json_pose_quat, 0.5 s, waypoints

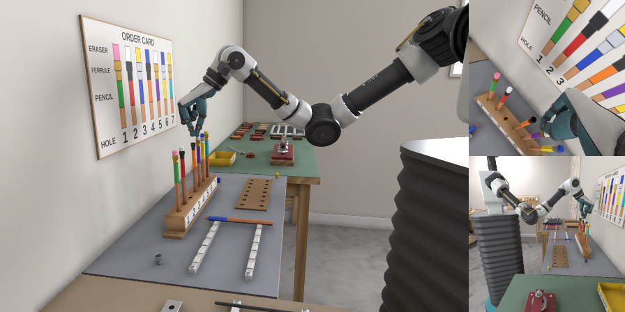R 553 -424 1102, 0 -1 -100, 99 -14 0, 0, tips 14 39 125, 17 49 125, 7 44 65, -10 42 57, -22 41 52. Base. Camera 612 414 1254, -20 -95 -26, -98 21 -1
{"arm": {"position": [0.553, -0.424, 1.102], "rotation": [0.001, 0.754, 0.657, -0.004], "gripper": 0.000, "thumb": [0.014, 0.039, 0.125], "index": [0.017, 0.049, 0.125], "middle": [0.007, 0.044, 0.065], "ring": [-0.010, 0.042, 0.057], "little": [-0.022, 0.041, 0.052]}, "base": [0.000, 0.000, 0.000]}

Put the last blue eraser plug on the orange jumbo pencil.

{"arm": {"position": [0.511, -0.527, 1.110], "rotation": [0.013, 0.767, 0.641, -0.030], "gripper": 0.012, "thumb": [0.015, 0.029, 0.125], "index": [0.015, 0.065, 0.126], "middle": [0.007, 0.044, 0.074], "ring": [-0.010, 0.040, 0.063], "little": [-0.021, 0.039, 0.057]}}
